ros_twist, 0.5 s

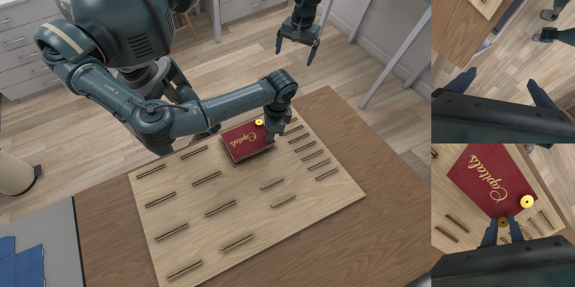R 531 -8 74, 0 -1 -100, -51 86 -1, 24. L 461 300 120, 1 0 -100, -100 4 -1, 110. Base. Camera 648 -397 700, -33 37 -86, 83 56 -8

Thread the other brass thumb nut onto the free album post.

right_twist: {linear: {x: 0.000, y: -0.001, z: -0.016}, angular: {x: 0.00, y: 0.00, z: -0.03}}
right_gripper: {position: 0.014}
left_twist: {linear: {x: 0.000, y: 0.000, z: 0.000}, angular: {x: 0.00, y: 0.00, z: 0.00}}
left_gripper: {position: 0.110}
cmd_vel: {linear: {x: 0.000, y: 0.000}, angular: {z: 0.000}}
